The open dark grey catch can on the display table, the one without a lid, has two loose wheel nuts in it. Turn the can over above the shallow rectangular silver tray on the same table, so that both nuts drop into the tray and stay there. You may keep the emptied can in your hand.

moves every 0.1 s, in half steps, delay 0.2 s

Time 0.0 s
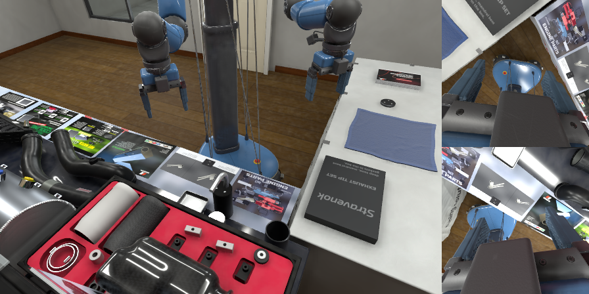C541 R454607414500600500404500471094e453573490 L571607427500600500404500471094e562563505

hold
R504500496498502500500 L500496500
R507498489494504503500 L502492498498500500500
R514496477491506507500 L503484494494500499500
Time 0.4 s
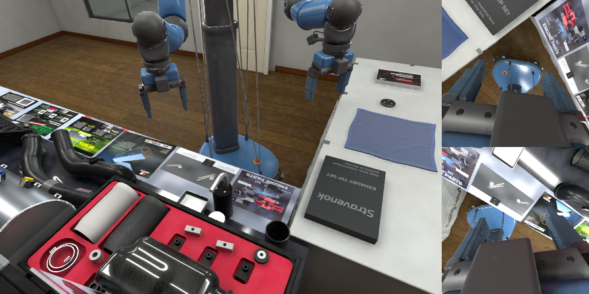C541 R454607414500600499404499472094e453573490 L571606427500600500404500471094e562563505

R523496462483510510500 L503476490490500499500
R533492449477514512500 L505468488488498499500
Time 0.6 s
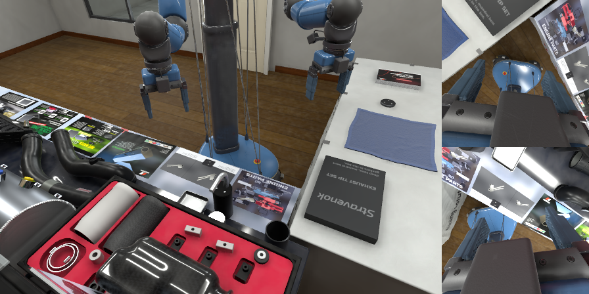C541 R455606412497600496403496474094e454573490 L571605426500600498404500471094e562563505

R543488440471516513500 L507460487486498499500
R550484437467516511500 L507456487486500499500
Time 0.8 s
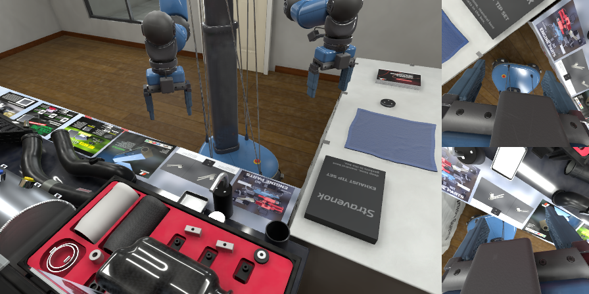C541 R459606406493599488403490480094e457573489 L571601425501600493404499471094e563563506

R553480439465514509500 L507456489486500497500
R557472441465512507500 L507456489486498497500
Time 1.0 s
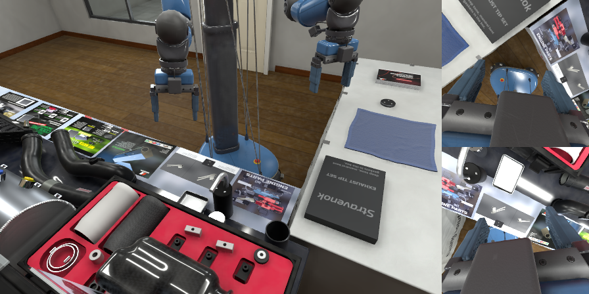C541 R464604399487596476402484488094e460572488 L572597424501599488404497471094e563564506

R563468442464510505500 L507456491484498499500
R569466445462508501500 L507454491484498499500
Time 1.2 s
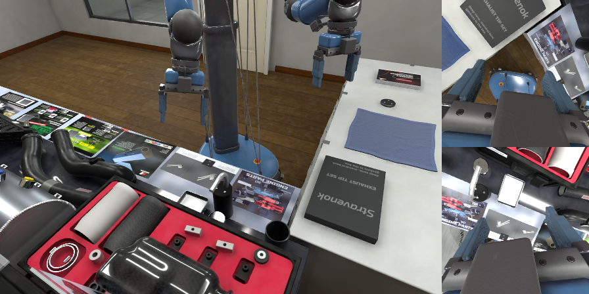C541 R471601392483592464402480495094e463571488 L573592422502598482405497470094e563564506

R574462451462506499500 L505454493486500497500
R578456457462504497500 L506454495486500497500
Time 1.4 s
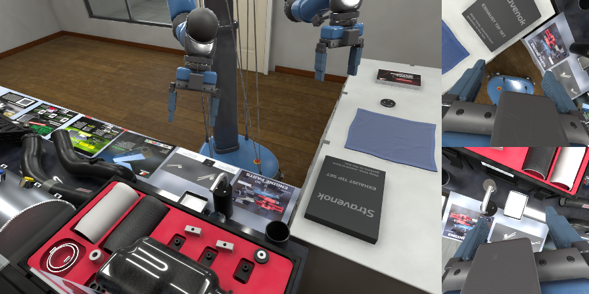C541 R478598386481586453402478501094e467571487 L574587421503597476405495470094e563564507

R585452460461502496500 L506454497484498497500
R589452466461500492500 L506454497484498497500
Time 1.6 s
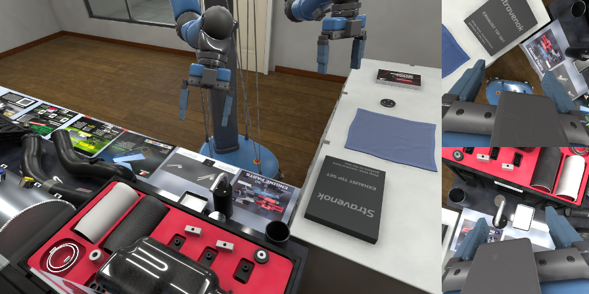C541 R487593381480578441402480506094e470570487 L574582421504596471405495470094e563564507

R592448471463496491500 L506456499486500499500
R596446479465494489500 L506456501486500499500
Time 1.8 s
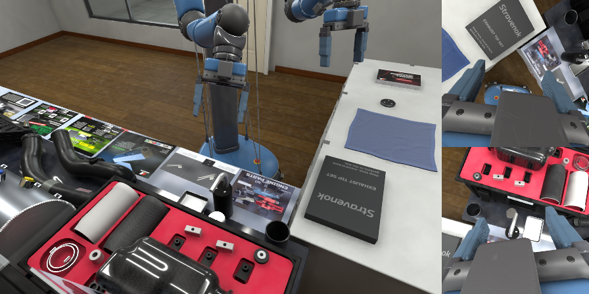C541 R499586376483567428402485509094e474569487 L575575420505593464405493470094e563565508

R599446485465492487500 L504456502486498497500
R594450493469490487500 L502460504488498497500
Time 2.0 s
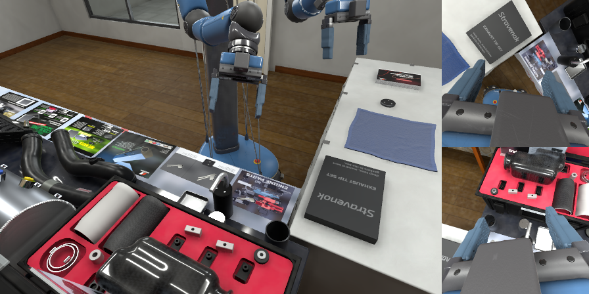C541 R507582375486560421401489509094e478568488 L576572421505591460405492470094e564565508

R584454500473490488500 L502466504490500499500
R566464502479492490500 L502474504492500499500
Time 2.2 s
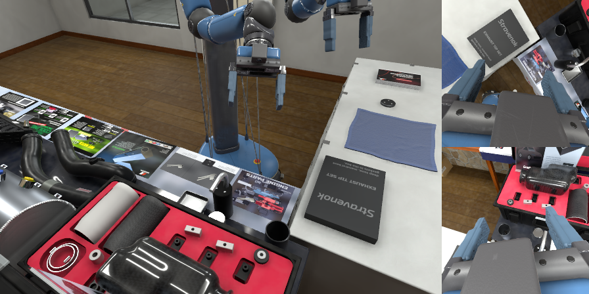C541 R518576374492551414400494506094e481568489 L576567421506589455405492470094e564565508

R542476502487494493500 L502482502494500499500
R520488502 L500490500
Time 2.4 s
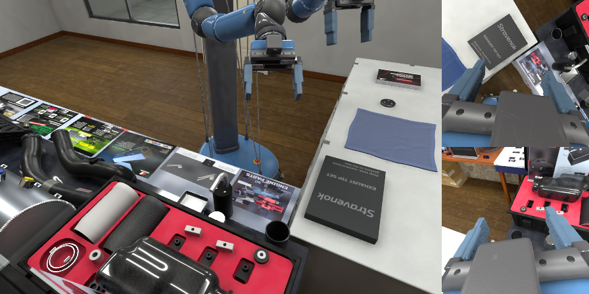C541 R527572374497543410400499503094e483567490 L577564421507587452405491470094e564565509

hold
R500500500
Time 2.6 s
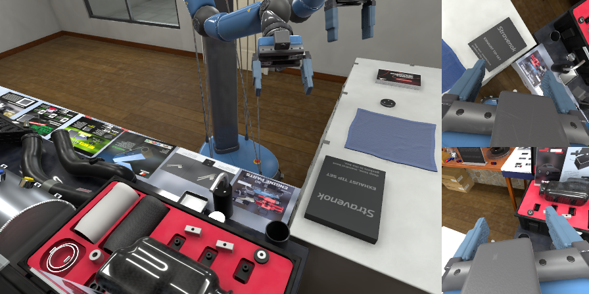C541 R528571374498541409400500502094e484567490 L577563421507587451405491470094e564565509

hold
hold
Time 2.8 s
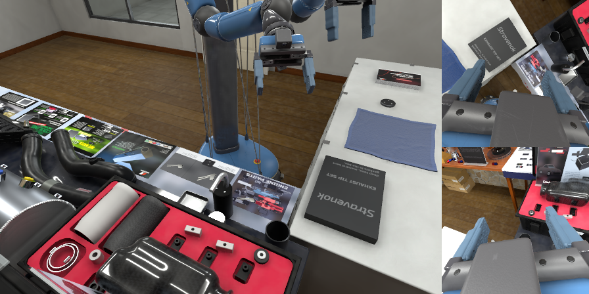C541 R529571374498542409400500502094e484567490 L577563421507587451405491470094e564565509

R500502500 L500502502
R500506500e498508500 L500506502e500508502
R498512500e498516502 L500514500e500516500
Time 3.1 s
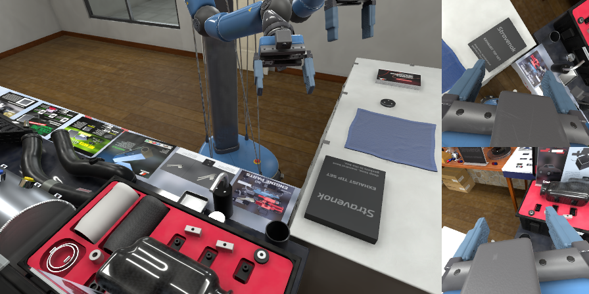C541 R529571374498542409400500502094e484567490 L577563421507587451405491470094e564565509

R498520500e498524502 L500520500e500522500
R500528500e500530502 L500526500e500528500
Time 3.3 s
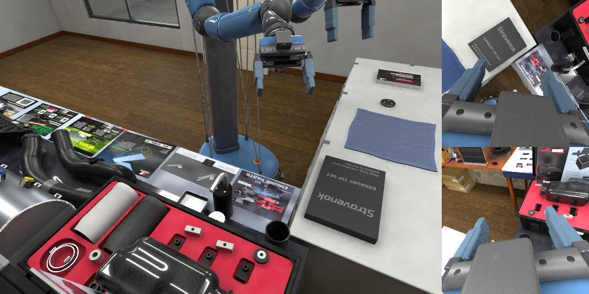C541 R528572374498541409400500502094e484569490 L577565421507587451405491470094e564567509

R500534500e500536502 L500534500e500536500
R500540500e500540502 L500540500e500540500
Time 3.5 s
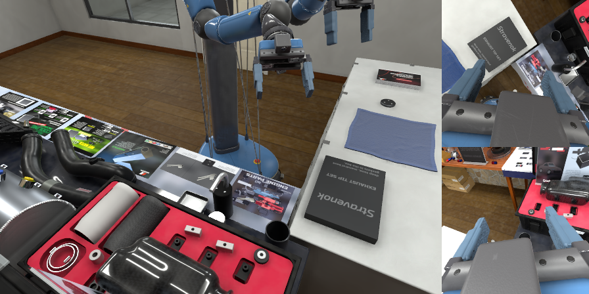C541 R528574374498542409400500502094e484572490 L577567421507587451405491470094e564570509

R500546500e498542502 L500546500e500544502
R500550502e498544502 L500550500e499546506
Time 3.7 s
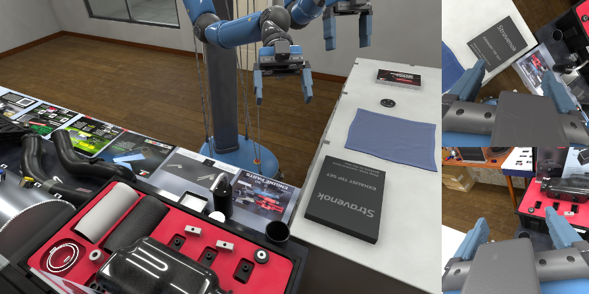C541 R528580374498542409400500502094e484576490 L577572421507587451405491470094e564575509

R500546502e498544502 L500548502e500544504
R500544500e498542502 L500542502e500542502
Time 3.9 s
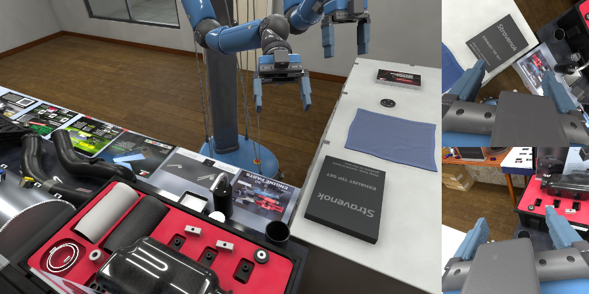C541 R528586374498542409400500502094e483581490 L577578421507587451405491470094e564580509

R500540500e500540500 L500540500e500540500
R500538500e500540500 L498538500e500540500
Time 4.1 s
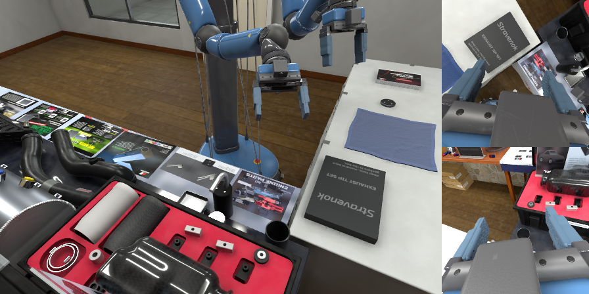C541 R528589374498542409400500502094e483586490 L577582421507587451405491470094e564584510

R500540500e500542500 L498540500e500540500
R500538500e500542500 L500538500e500540498
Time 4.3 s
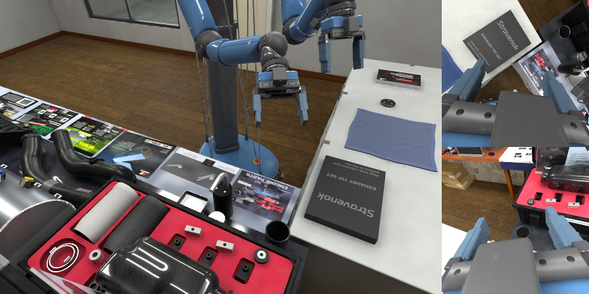C541 R528595374498542409400500502094e483590490 L577588421507587451405491470094e564589510

R500538500e500542500 L500540500e500542500
R500540500e500542502 L500540500e500542500
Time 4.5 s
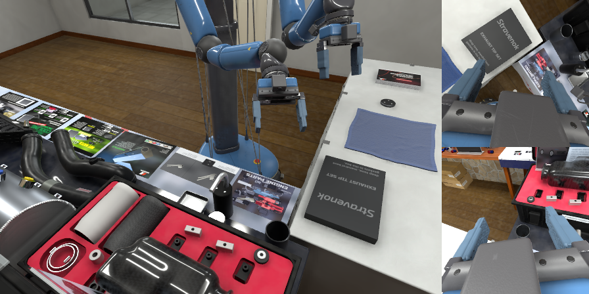C541 R528599374498542409400500502094e483595490 L577591421507587451405491470094e564593509

R500540502e498542502 L500540500e500542500
R500542502e498542502 L500540500e500542500
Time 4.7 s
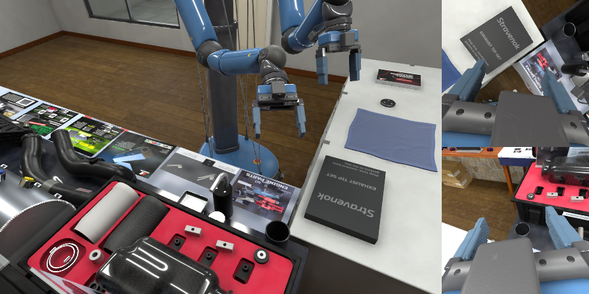C541 R528603374498542409400500502094e483599490 L577596421507587451405491470094e564598509

R500540500e500542502 L500540502e500542500
R500542500e498542500 L500542502e500542502
